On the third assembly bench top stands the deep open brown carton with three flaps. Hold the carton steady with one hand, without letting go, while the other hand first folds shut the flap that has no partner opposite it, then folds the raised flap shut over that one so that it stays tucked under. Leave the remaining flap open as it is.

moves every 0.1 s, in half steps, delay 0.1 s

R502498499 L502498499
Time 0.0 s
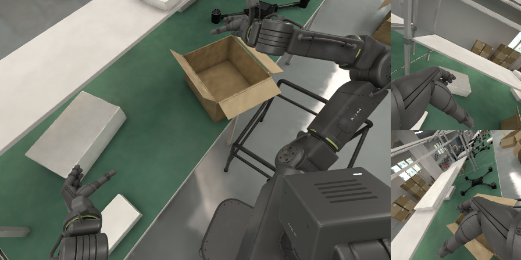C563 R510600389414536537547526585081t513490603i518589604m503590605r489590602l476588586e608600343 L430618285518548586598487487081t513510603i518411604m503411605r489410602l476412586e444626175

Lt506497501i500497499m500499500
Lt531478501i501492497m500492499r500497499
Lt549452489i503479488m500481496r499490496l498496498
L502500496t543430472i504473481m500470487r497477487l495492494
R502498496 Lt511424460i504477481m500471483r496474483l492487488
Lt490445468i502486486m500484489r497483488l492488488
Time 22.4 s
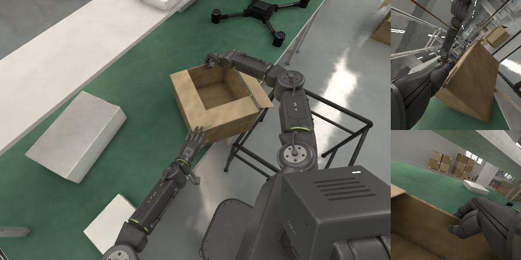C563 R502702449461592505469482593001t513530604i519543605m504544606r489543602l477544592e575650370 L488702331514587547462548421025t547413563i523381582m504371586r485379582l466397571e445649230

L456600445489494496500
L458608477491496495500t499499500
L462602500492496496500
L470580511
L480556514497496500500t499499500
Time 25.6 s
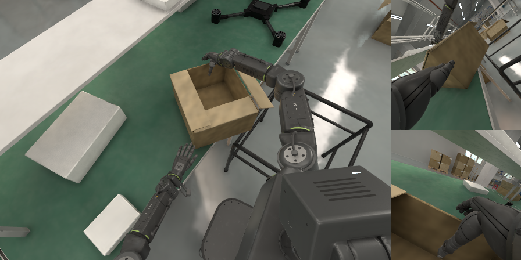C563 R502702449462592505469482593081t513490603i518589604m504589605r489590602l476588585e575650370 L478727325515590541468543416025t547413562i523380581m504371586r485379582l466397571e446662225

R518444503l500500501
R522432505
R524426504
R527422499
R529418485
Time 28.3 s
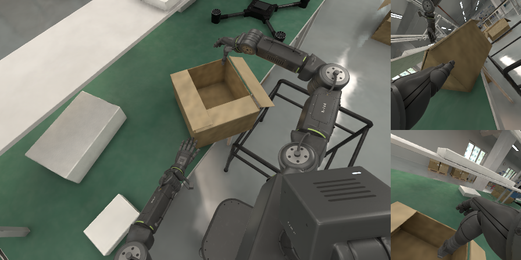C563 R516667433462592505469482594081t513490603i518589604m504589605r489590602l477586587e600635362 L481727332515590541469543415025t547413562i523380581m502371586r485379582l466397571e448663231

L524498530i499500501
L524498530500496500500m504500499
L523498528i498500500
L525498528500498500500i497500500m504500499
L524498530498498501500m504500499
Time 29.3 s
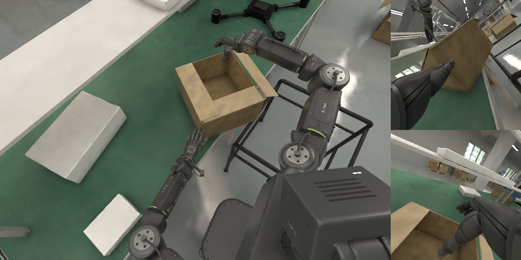C563 R516667433462592505469482594081t513490603i518589604m504589605r489590602l477586587e600635362 L490727344513590541473543414024t547413562i523380582m503372585r485379582l466397571e456667242

L524498530i497500500m505500501
L523498528498496501500i497500500
L524498527e529510526
L524498527498496501500i498499499e530514525
L525500528m503499499
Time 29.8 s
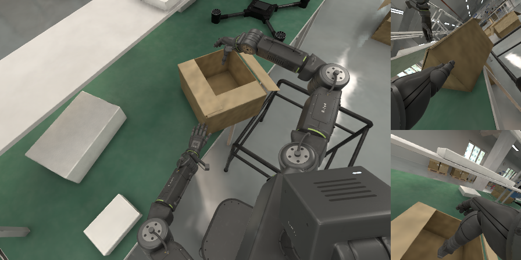C563 R516667433462592505469482594081t513490603i518589604m504589605r489590602l477586587e599635362 L494727351512590541476543413024t547413562i522380581m504372587r485379582l466397571e461669247

L524500527501496502500
L523498528
L524498527500496500500i498500500m502499499
L524498530m502499499e534506526
L524498530
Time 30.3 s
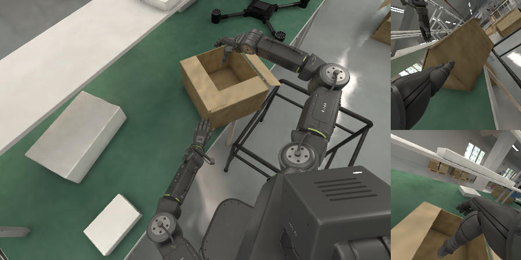C563 R516667433462592505469482594081t513490603i518589604m504589605r489590602l477586587e600635362 L499727357511590542478543413025t547413562i522380581m505372586r485379582l466397571e467671252

L524498527500496500500i499500501m502499498
L523498525m502499498
L520498522i500499500
L514498514i500501501m502499499
Li500499499
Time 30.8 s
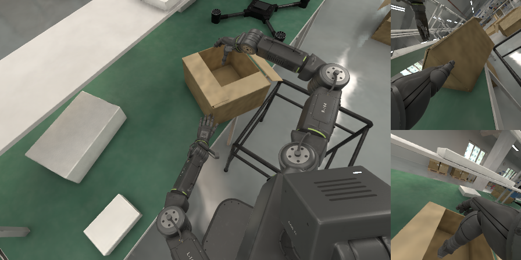C563 R516667433462592505469482594081t513490603i518589604m504589605r489590602l477586587e599635362 L503727363510590542480543412025t547413562i522380582m504371585r485379582l466397571e473673256

hold
hold
Li499498497
Lm501500500
Li499502501
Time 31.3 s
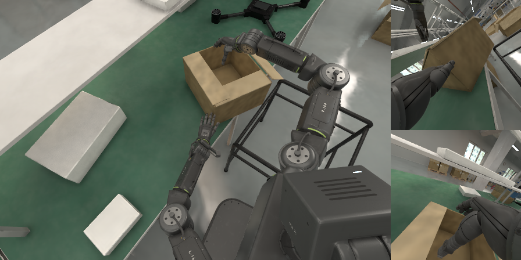C563 R516667433462592505469482594081t513490603i518589604m504589605r489590602l477586587e600635362 L504727364510590542480543412025t547413562i522380582m505371585r485379582l466397571e475673257

Li500500499
Li501500500m499500501
Li501497496
hold
hold
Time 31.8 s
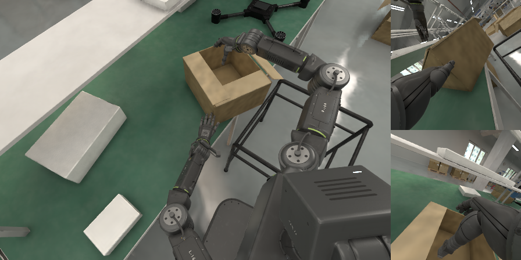C563 R516667433462592505469482594081t513490603i518589604m504589605r489590602l477586587e600635362 L504727364510590542480543412024t547413562i522382585m504371585r485379582l466397571e475673257

L494496487e494516487
L486492473e481526469
L472486453e465534446
L461480436e452536431
L452476421i501500500e442532416
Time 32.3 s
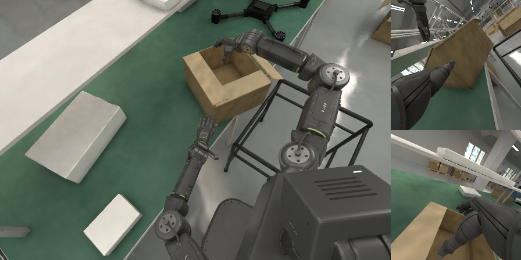C563 R516667433462592505469482594081t513490603i518589604m504589605r489590602l477586587e600635362 L502725360510590542480543412024t547413562i522382584m504371586r485379582l466397571e472676253

L446474410e436520411
L444472411e437504415
L450476419i500500499e444492424
L461480436e456488443
L474486454e470488460
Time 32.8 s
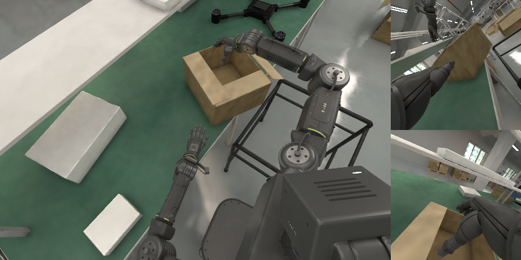C563 R516667433462592505469482594081t513490603i518589604m504589605r489590602l477586587e600635362 L491720343510590542480543412023t547413562i522383586m504371586r485379582l466397571e459680235

L486492473i500496495e482490478
L493494485e491492492
Le497496500
hold
hold
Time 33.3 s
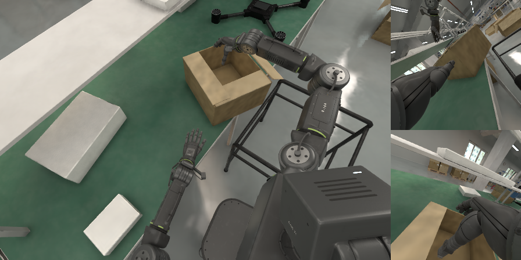C563 R516667433462592505469482594081t513490603i518589604m504589605r489590602l477586587e599635362 L488719339510590542480543412024t547413562i522382585m504371586r485379582l466397571e456679229

hold
hold
hold
hold
hold
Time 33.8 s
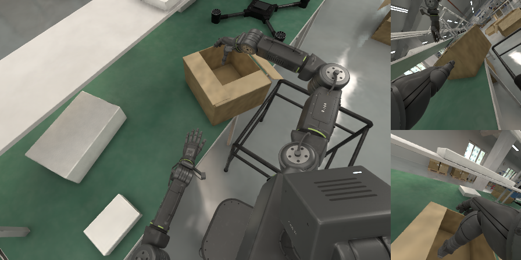C563 R516667433462592505469482594081t513490603i518589604m504589605r489590602l477586587e599635362 L488719339510590542480543412024t547413562i522382585m504371586r485379582l466397571e455679229

hold
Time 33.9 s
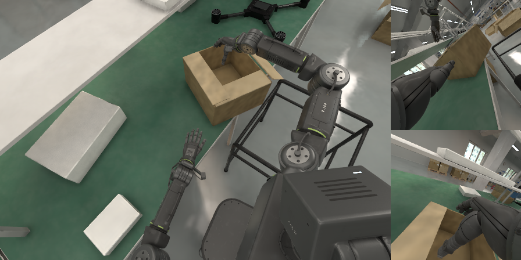C563 R516667433462592505469482594081t513490603i518589604m504589605r489590602l477586587e599635362 L488719339510590542480543412024t547413562i522382585m504371586r485379582l466397571e455679229

hold
hold
hold
hold
hold
hold
hold
hold
hold
hold
Li500501500
hold
hold
Li500496495
hold
hold
Li501497496
hold
hold
hold
hold
hold
hold
hold
hold
hold
hold
hold
hold
hold
hold
hold
hold
hold
hold
hold
Li500498497
hold
hold
hold
hold
hold
hold
hold
hold
hold
hold
hold
hold
hold
hold
hold
hold
hold
Li500501500
hold
hold
Li500496495
hold
hold
hold
hold
hold
hold
hold
hold
hold
hold
hold
hold
hold
hold
hold
hold
hold
hold
hold
Li500501500
hold
hold
Li501496495
hold
hold
hold
hold
hold
hold
hold
hold
hold
hold
hold
hold
hold
hold
hold
hold
hold
hold
hold
Li500501500
hold
hold
Li500496495
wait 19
Li500501500
hold
hold
Li501496495
done
